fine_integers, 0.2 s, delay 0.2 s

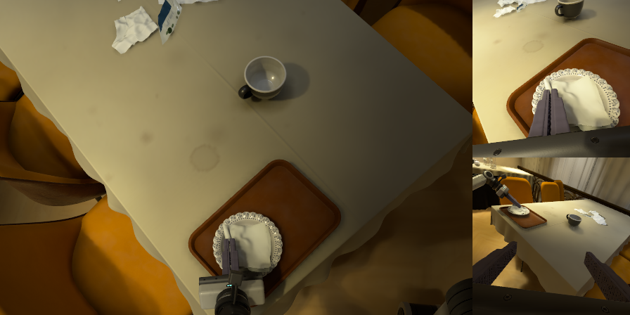R 425 -25 237, 6 93 -35, 100 -3 9, 128. L 203 653 42, 79 14 -60, 17 -98 0, 2. Camera -75 566 1235, 38 7 -92, 10 -99 -4
42529,-2543,23711,-14697,-15147,-11126,12800,20343,65339,4220,-27325,-2387,-13658,175

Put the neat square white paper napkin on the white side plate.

42530,-2547,23711,-14696,-15147,-11126,12800,20336,65339,4182,-27325,-2387,-13658,2075
